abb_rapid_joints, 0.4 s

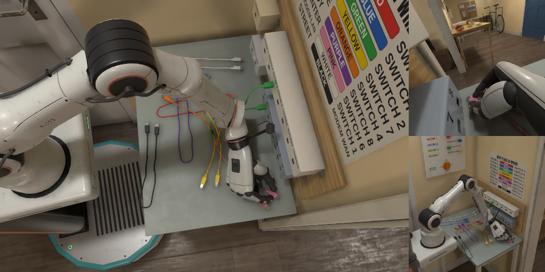R joints -3 58 97 121 -68 50, 671 -202 19, 58 -44 -68, -62 -79 -2, 1, tips 22 50 176, 23 82 178, 9 63 91, -14 58 81, -31 59 73. Torso joints 556. Camera 451 -270 920, 7 32 -95, 97 -24 -1
MoveAbsJ [-2.6,58.0,96.8,121.2,-68.2,50.3], vmax, fine, tool0;
g_MoveTo 1.1;
Set_thumb [22.3,49.9,176.4];
Set_index [22.5,81.6,178.1];
Set_middle [8.8,62.9,90.7];
Set_ring [-13.7,58.4,80.9];
Set_little [-30.9,58.9,73.2];
Set_torso [555.9];

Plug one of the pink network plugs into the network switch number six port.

MoveAbsJ [-4.4,52.2,103.3,120.6,-67.9,50.9], vmax, fine, tool0;
g_MoveTo 0.0;
Set_thumb [22.1,55.7,174.7];
Set_index [23.7,75.9,176.7];
Set_middle [8.8,63.9,89.4];
Set_ring [-14.6,61.2,79.3];
Set_little [-30.7,59.7,72.0];
